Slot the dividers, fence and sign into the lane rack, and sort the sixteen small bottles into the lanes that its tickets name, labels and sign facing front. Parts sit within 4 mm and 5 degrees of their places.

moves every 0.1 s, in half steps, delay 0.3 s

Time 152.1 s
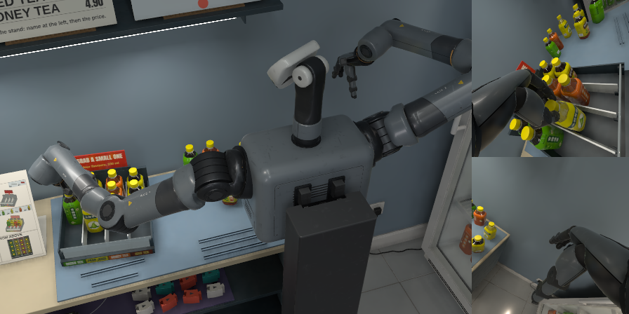C542 R587749612501600500474500596096t517487622i529606623m506607625r482607621e653687524 L377828572500600502441502419019t516473624i525437625m506436625r486457556e425765497

hold
Lt503484495m500506497
L498504501t502488497i499507498m500505498
L500506500t500496499i500502499m500502499
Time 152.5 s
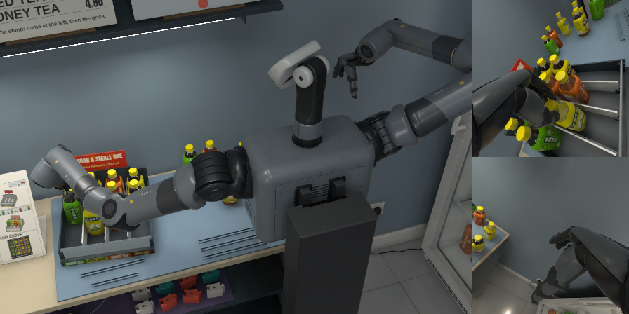C542 R587748612501600500474500596096t517487622i529606623m506607625r482607621e653687524 L377830572500600502441502419019t516473623i525437625m506436625r486457556e425766498

Lt500501500i500499500m500499500
Lt500501500i500499500m500498500
L500502500t500502500i500498500m500498500
L498490501t500502500i500498500m500498500
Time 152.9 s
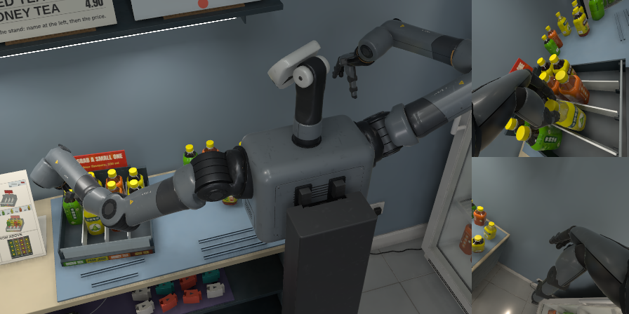C542 R587749612501600500474500596096t517487622i529606623m506607625r482607621e653687524 L377830572500600502441502419020t517473623i525436625m506436625r486457556e425766498

L500476500t500505500i501493500m500494500r500501502
L510462500500502500500t500508500i501490500m500491500r500501505
L523456502500504500500t500505500r500501505
L549468506500512500500r500501505
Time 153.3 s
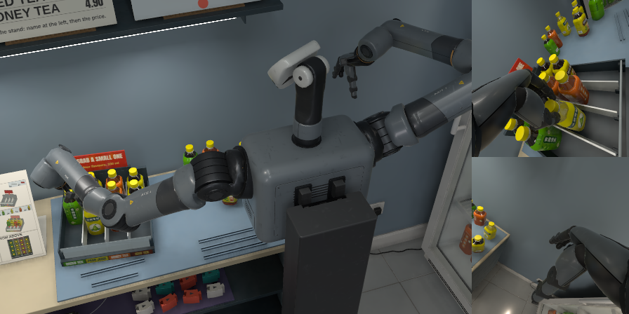C542 R587749612501600500474500596096t517487622i529606623m506607625r482607621e653687524 L377830572500600502441502419025t517476623i525434625m506434625r486457556e425766498

L577484512499522498500i500499500r500501505
L602496517499530498500r500501504
L615500520500536500500r500501503
L622502519500540500500
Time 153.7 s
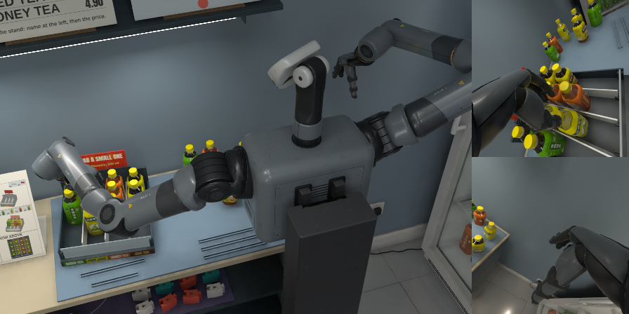C542 R587748612501600500474500596096t517487622i529606623m506607625r482607621e653687524 L382822573500600502437501422040t517482623i526425625m506425625r487458562e425766493

L623500520499542498500
L623500520499542498500e506510511
L623500520499542498500
L622502519499542498500
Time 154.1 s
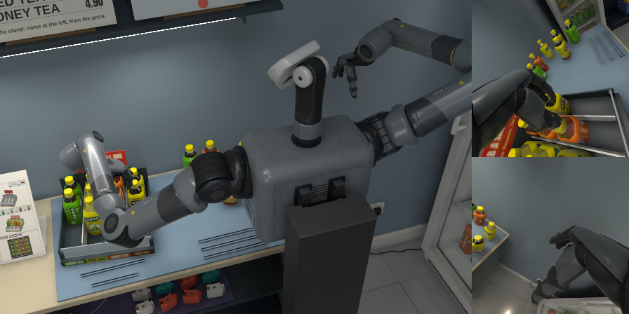C542 R587749612501600500474500596096t517487622i529606623m506607625r482607621e653687524 L406822576500600502420501440040t516482623i526425625m506425625r487460566e428771489

L623504520500544500500
L623506520500544500500
L622508519499542498500
L622508519499542498500
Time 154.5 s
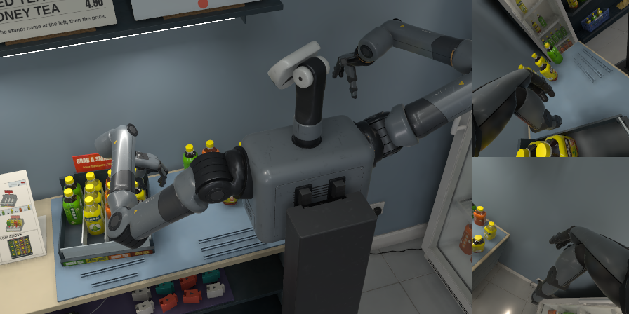C542 R587749612501600500474500596096t517487622i529606623m506607625r482607621e653687524 L433822581501600501405501468040t516482623i526425625m506425625r487460566e430773492

L623510520500542500500
L623512520500542500500
L622514519500542500500
L622514519502542499500
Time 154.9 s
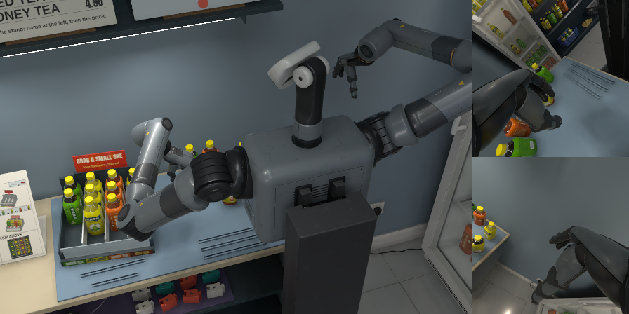C542 R587749612501600500474500596096t517487622i529606623m506607625r482607621e653687524 L463824586501600500400501505040t516482623i526425625m506425625r487460566e436777505

L622512519502542499500
L623510520500540500500
L620508520500538500500
L613508518500534500500
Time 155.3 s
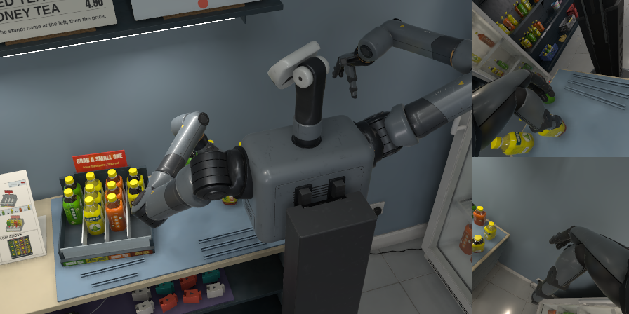C542 R587749612501600500474500596096t517487622i529606623m506607625r482607621e653687524 L486826589501600500405501532040t516482623i526425625m506425625r487460566e443779516

L600506514500528500500
L571502511502518499500
L542500507502510499500
L517500502
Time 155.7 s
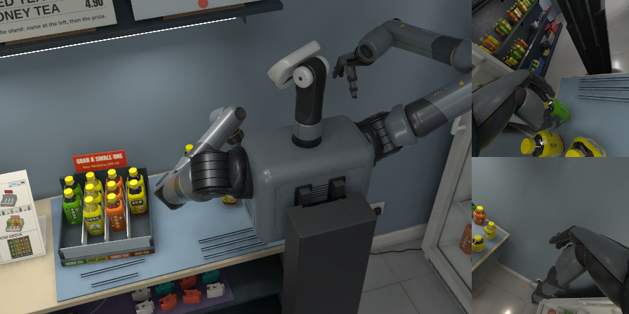C542 R587749612501600500474500596096t517487622i529606623m506607625r482607621e653687524 L515829594501600499420501560040t516482623i526425625m506425625r487460566e460778536

hold
L499500498
hold
L500504500t500497500i500504500m500503500
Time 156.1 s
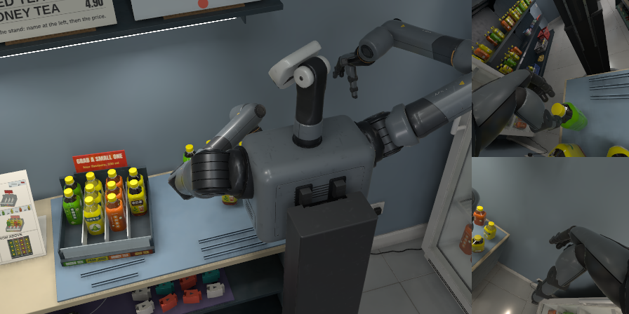C542 R588749612501600500474500596096t517487622i529606623m506607625r482607621e653687524 L523829595501600499424501566040t516482623i526425625m506425625r487460566e465777539

L500520500t500492500i499510500m500508500
L497534500t500488500i499513500m500512500
L497532500t500489500i499507499m500507500
L500520500t500502500i500505499m500505500
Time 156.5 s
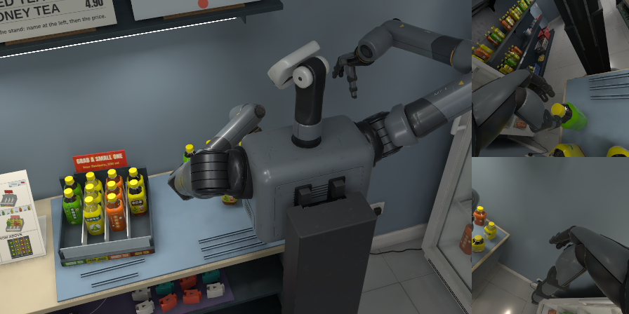C542 R587749612501600500474500596096t517487622i529606623m506607625r482607621e653687524 L523829595501600499424501565039t517481623i526425625m506426625r487460566e464777538

Lt501496499i500505499m500502499
L500504500t502485496i499509498m500507497r500500498
Lt503473491i499512496m500511495r500500497
L500500500t503473490i499513495m500511495r500500497
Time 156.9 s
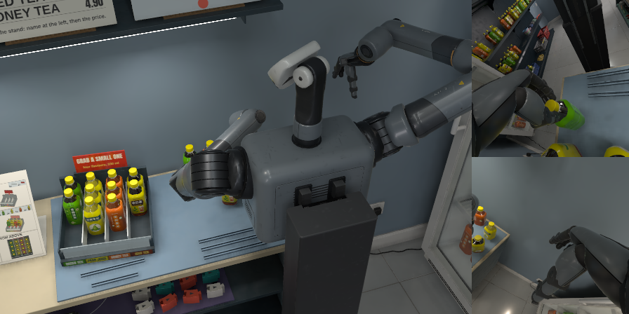C542 R587748612501600500474500596096t517487622i529606623m506607625r482607621e653687524 L523835595501600499424502565022t516474624i525435625m506435625r487460566e466778538

L500496500t503473490i499514495m500513495r500500497
L500492500t503475491m500512495r500500497
L500480500500498500500t503476492i499514496r500500497
L497464500500494500500t503477492i499513496m500512495r500500497
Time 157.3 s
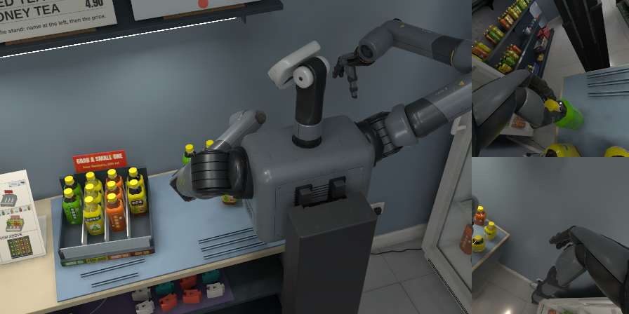C542 R587749612501600500474500596096t517487622i529606623m506607625r482607621e653687524 L523835595501600499424502565019t516472623i525437625m506436624r487460564e466778538

L482438497500476500500t503478493m500511496
L462414492500456500500t502480494i499512496m500510496r500499498
L429398483500440500500t502481494r500499498
L398392477500428500500t502482495i499511497e424514417
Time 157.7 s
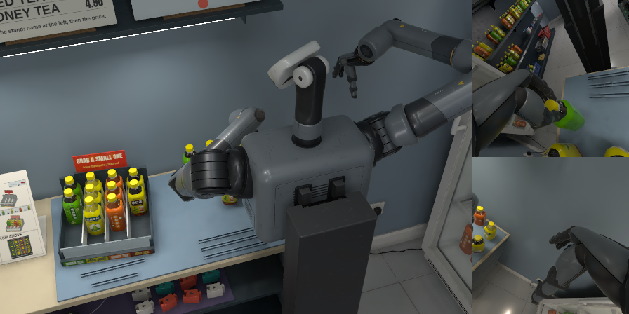C542 R587749613501600500474500596096t517487622i529606623m506607625r482607621e653687524 L523832595501600499423502564019t516472623i525437625m506436624r487460560e464778538

L381392471499424498500t502482495i499510497m500509497r500499499e429508408
L375396468499424498500t502483495e435500409
L375406468498424501500m500508497r500499499e443494409
L375422468498424501500t502483495i499509497r500499499e456494412
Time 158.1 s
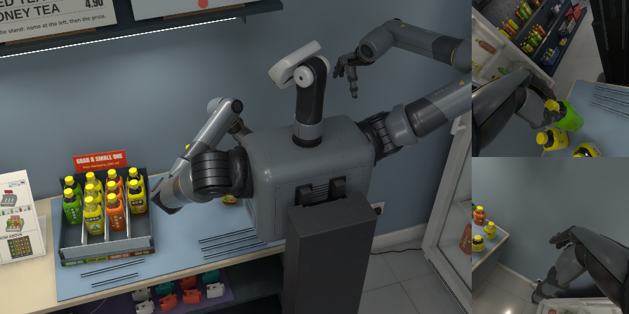C542 R587749613500600500474500596096t517487622i529606623m506607625r482607621e653687524 L508811593501600500404501526019t516472623i525437625m506436625r487459558e450780525

L375450468500422500500e471498405
L375476468499422498500e484504402
L374492467497424500500e496504407
L374498467498424501500e505504415
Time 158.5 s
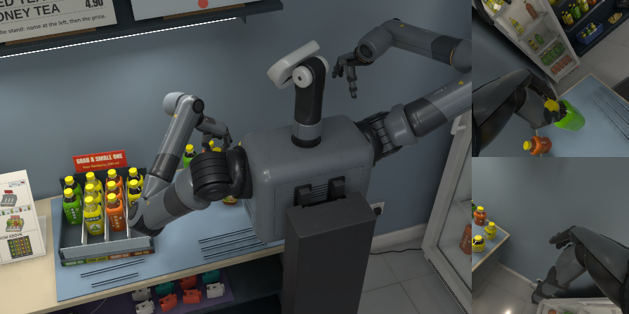C542 R587749612501600500473500596096t517487622i529606623m506607625r482607621e653687524 L481791586501600500405501470020t516473623i525437625m506436625r486458556e438780504

L374500467498422501500e512506423
L374500467498422501500e516506435
L375498468500424503500e518506449
L375500468500424503500
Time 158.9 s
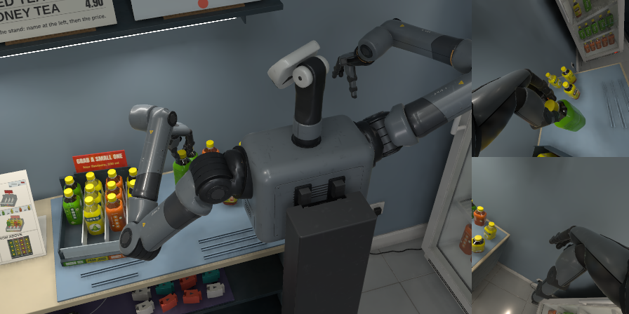C542 R587748612501600500474500596096t517487622i529606623m506607625r482607621e653687524 L450788578501600500443500418020t516473623i525437625m506436625r486457556e438781480

L374500469498422501500
L371500469500422500500
L371500472501422502500
L372502473500422503500
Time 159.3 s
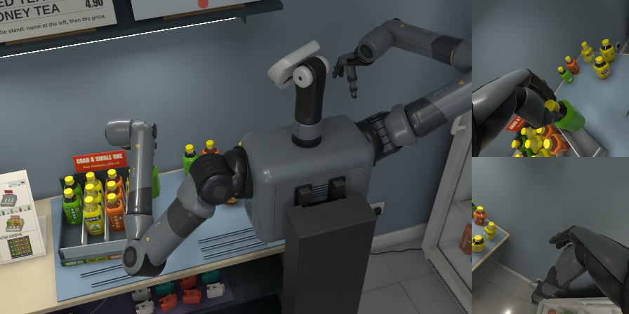C542 R587749612501600500474500596096t517487622i529606623m506607625r482607621e653687524 L423788570501600499497499400020t516473623i525437625m506436625r486457556e441782471

L372500476498422501500
L373500481498424501500
L376500488498424501500
L381502497498422501500
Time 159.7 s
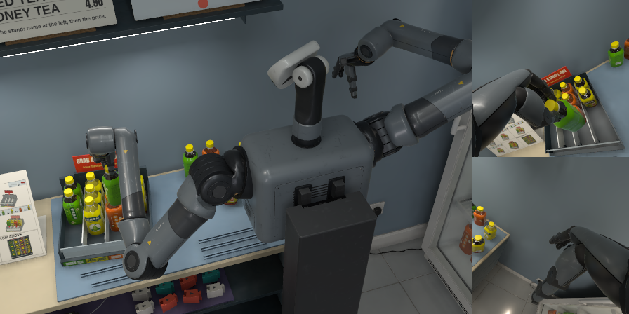C542 R587749612501600500474500596096t517487622i529606623m506607625r482607621e653687524 L399788565501600500546500411020t516473623i525437625m506436625r486457556e441782472

L395512508500422503500
L417528519498424504500
L446554529497432503500
L471574531498444501500
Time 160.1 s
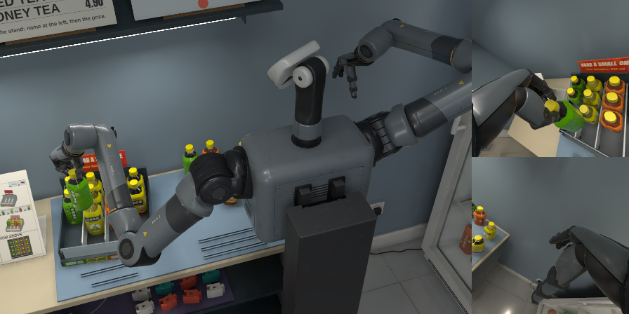C542 R587748612501600500474500596096t517487622i529606623m506607625r482607621e653687524 L369789562502600500590499457019t516473623i525437625m506436625r486457556e435779486

L491586523498466501500
L499584511500486503500
L503564503498496501500
L503540500
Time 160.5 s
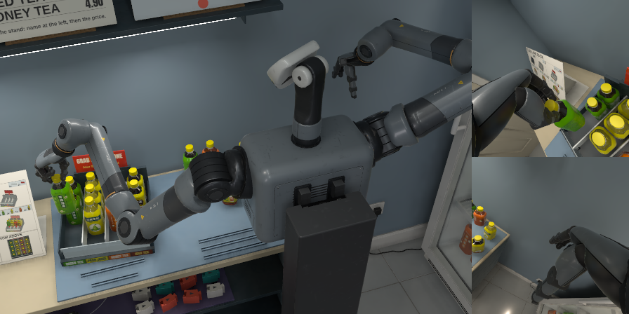C542 R587749613501600500474500596096t517487622i529606623m506607625r482607621e653687524 L358802567502600499600498502020t516473623i525437625m506436625r486457556e436779499

L504516502
hold
hold
hold
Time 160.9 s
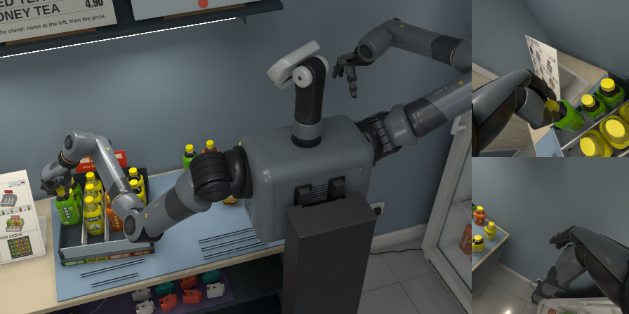C542 R587748612501600500474500596096t517487622i529606623m506607625r482607621e653687524 L358814567501600499600499506020t516473623i525437625m506436625r486457556e438781500

hold
hold
hold
L502496499
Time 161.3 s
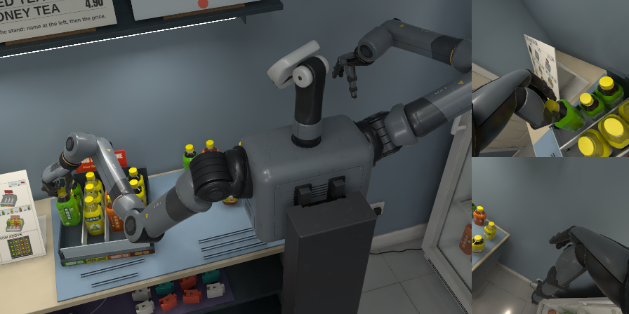C542 R587749612501600500474500596096t517487622i529606623m506607625r482607621e653687524 L358815568501600499600499506019t516473623i525437625m506436625r486457556e438781500

hold
hold
L501512502500502503500
L501532504499506506500
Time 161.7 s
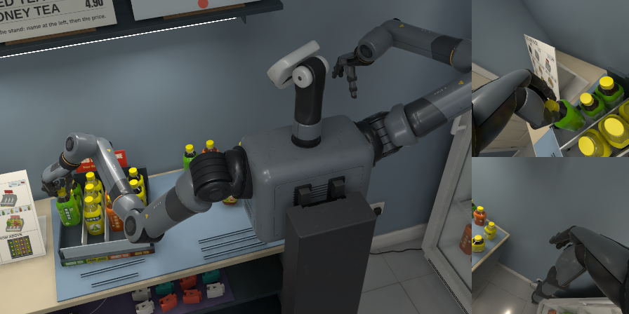C542 R587749612501600500474500596096t517487622i529606623m506607625r482607621e653687524 L358814568501600499600499506019t516473623i525437625m506436625r486457556e438781500

L501548504
L500554503
L501550504
L501542504
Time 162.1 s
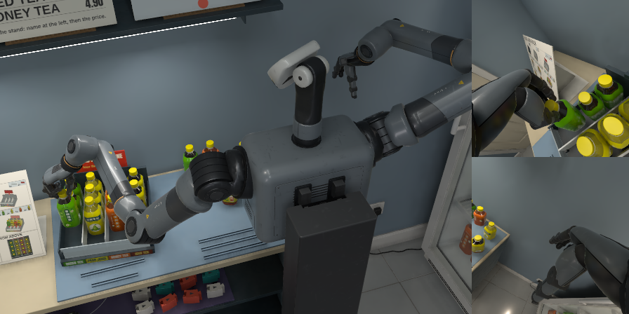C542 R587749612501600500474500596096t517487622i529606623m506607625r482607621e653687524 L358819568499600498600501503019t516473623i525437625m506436625r486457556e439782499

L501530504
L503522503
hold
L502502499
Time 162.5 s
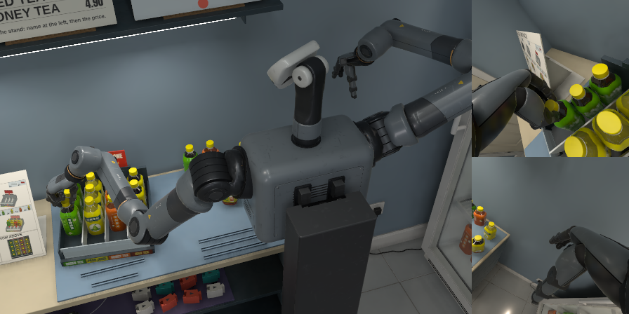C542 R587749612501600500474500596096t517487622i529606623m506607625r482607621e653687524 L358829569499600498600501503019t516473623i525437625m506436625r486457556e441783500

hold
Lt502482495m500509496
L500504500t501486496i500507498m500507497
Lt500495499i500502499m500502499
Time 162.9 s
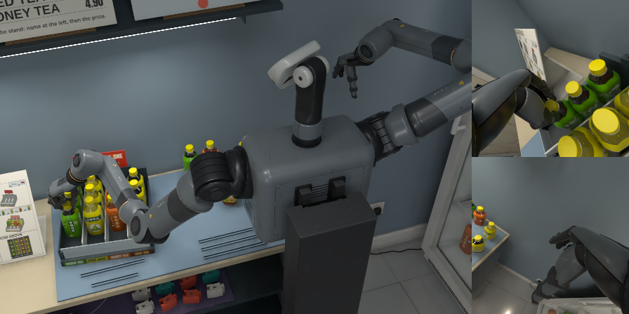C542 R587749612501600500474500596096t517487622i529606623m506607625r482607621e653687524 L358832569498600499600502503019t516472623i525437625m506436625r486457556e441783501

L501504502t500501500i500499500m500499500
Lt500501500i500499500m500499500
L500502500t500502500i500499500m500498500
L500490500t500502500i500498500m500498500e494498492
L503476500t500506500i501493500m500494500r500501502
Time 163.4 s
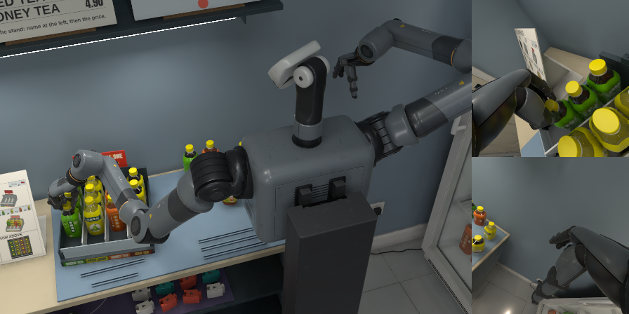C542 R587749612501600500474500596096t517487622i529606623m506607625r482607621e653687524 L358832569498600499600502503022t516474623i525436625m506434625r486457556e441783501

L510458502t501508500i501490500m500492500r500501505
L521448506t501505500r500503506
L551458515500502500500r500502506
L583478525500506500500r500501505
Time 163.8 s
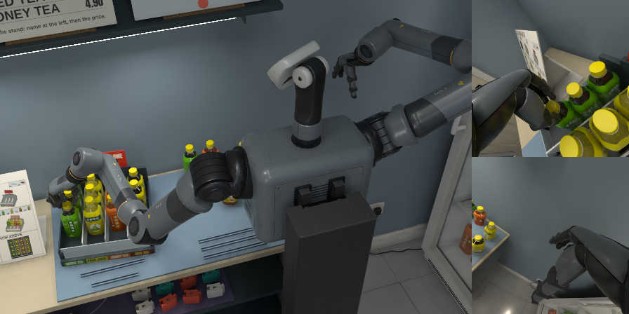C542 R587749612501600500474500596096t517487622i529606623m506607625r482607621e653687524 L359829570499600499600501503031t516478623i526431625m506430625r487458557e440783500

L605494533499508498500r500500504
L616498537499510498500e536524491
L621500537499512498500e536524491
L623502539499516498500e537524495
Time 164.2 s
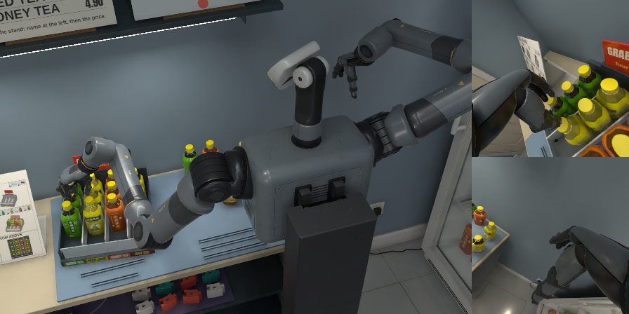C542 R587749612501600500474500596096t517487622i529606623m506607625r482607621e653687524 L372822574498600499600502500040t517481623i526425625m506425625r487460565e443785498

L624502538500518497500e538522499
L623500539500520497500e537518501
L623502539499522498500e535516505
L623502539500522500500e535514508
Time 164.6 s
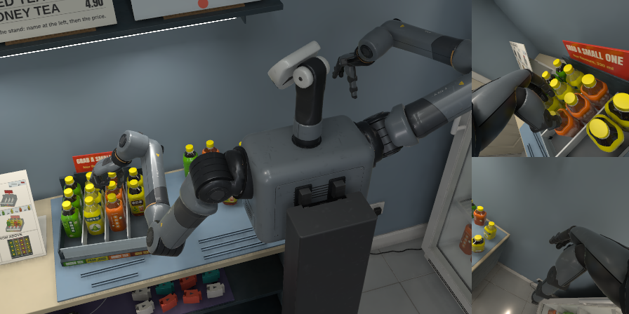C542 R587749612501600500474500596096t517487622i529606623m506607625r482607621e653687524 L401822583499600499599501488040t517482623i526425625m506425625r487460566e453792496

L621502537502522499500e535512510
L621504537500522497500e533510515
L621506537499522498500e532508520
L621508537499522498500e532506523
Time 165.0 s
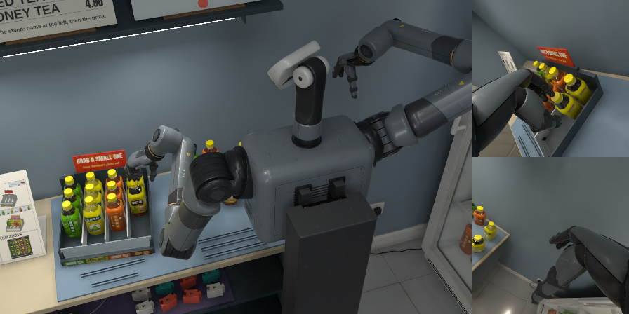C542 R587749612501600500474500596096t517487622i529606623m506607625r482607621e653687524 L428822591499600499596501472040t517482623i526425625m506425625r487460566e461795498

L621510537500522497500e533506524
L620510539502522499500e536504528
L621512537500522500500e518496534
L621514537499520498500e506490542
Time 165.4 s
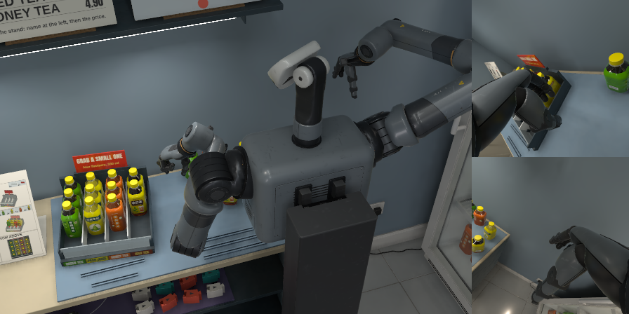C542 R587749612501600500474500596096t517487622i529606623m506607625r482607621e653687524 L454823599499600499590500457040t517482623i526425625m506425625r487460566e468796502

L619516537500518497500e499486550
L620514539500518497500e499480558
L620512539499516498500e502474568
L619510537499514498500e523474566
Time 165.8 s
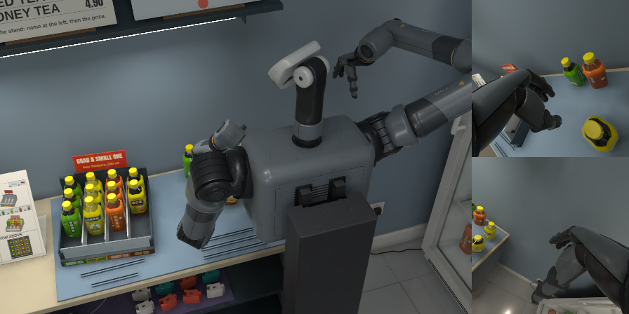C542 R587749612501600500474500596096t517487622i529606623m506607625r482607621e653687524 L477826607500600499584500445040t517482623i526425625m506425625r487460566e470796508

L612508535502510499500e546480556
L602506530502508499500
L575504521
L544500513500502497500
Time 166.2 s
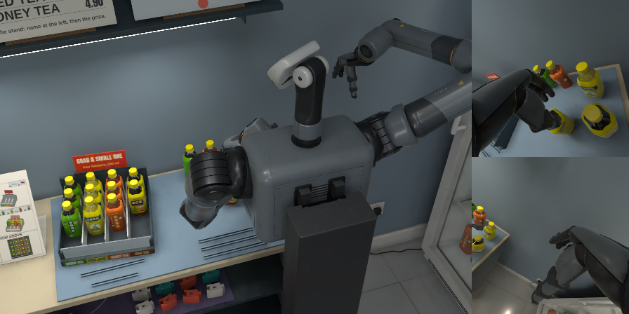C542 R587748612501600500474500596096t517487622i529606623m506607625r482607621e653687524 L503829615500600498577499436040t517482623i526425625m506425625r487460566e473791522

L518500506
hold
hold
hold
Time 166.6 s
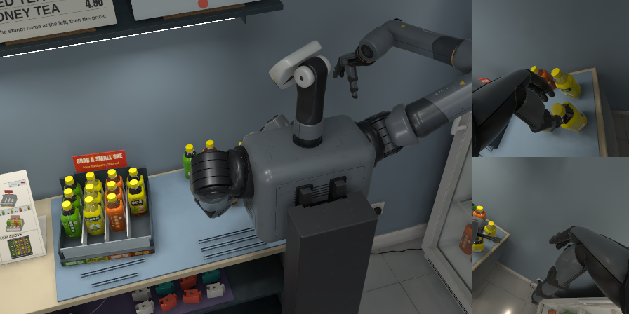C542 R588749612501600500474500596096t517487622i529606623m506607625r482607621e653687524 L518829619500600499575499434040t517482623i526425625m506425625r487460566e483788530

hold
hold
hold
hold
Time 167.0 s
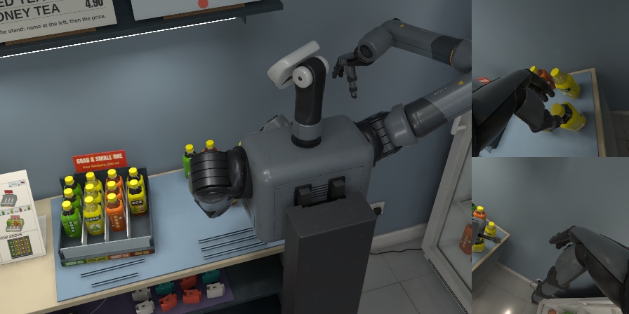C542 R587749612501600500474500596096t517487622i529606623m506607625r482607621e653687524 L517829619501600499575499434040t517482623i526425625m506425625r487460566e483788530

L497502500
hold
L500500500
hold
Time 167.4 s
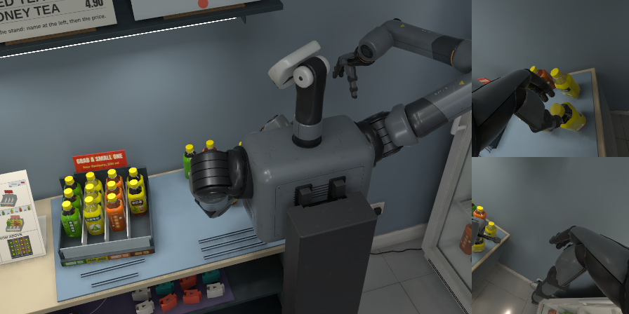C542 R587749612501600500474500596096t517487622i529606623m506607625r482607621e653687524 L517829619501600499575499434040t517482623i526425625m506425625r487460566e483788530

L500508500t500495500i499507500m500506500
L500526500t500489500i499512500m500512500
L502534499498500501500t500489500i499512499m500512499
L502526499t500491500m500506499
L500514500t500498499i500503499
